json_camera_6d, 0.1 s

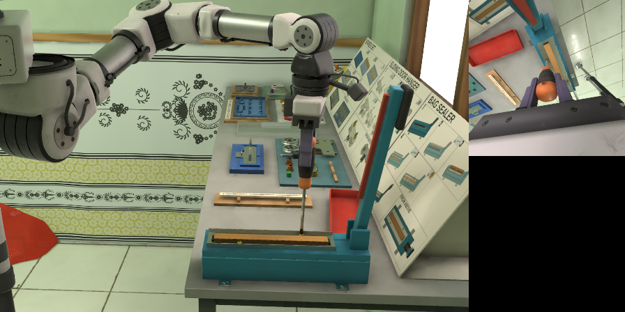R 134 0 1039, -1 93 36, -24 35 -91, 31. Base. Camera 1423, 1 -93 -36
{"arm": {"position": [0.134, 0.000, 1.039], "rotation": [0.970, 0.097, -0.222, -0.242, 0.346, -0.906], "gripper": 0.031}, "base": [0.000, 0.000, 0.000]}

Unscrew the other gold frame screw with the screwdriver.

{"arm": {"position": [0.134, 0.002, 1.040], "rotation": [0.951, -0.098, 0.292, 0.308, 0.341, -0.888], "gripper": 0.022}, "base": [0.000, 0.000, 0.000]}
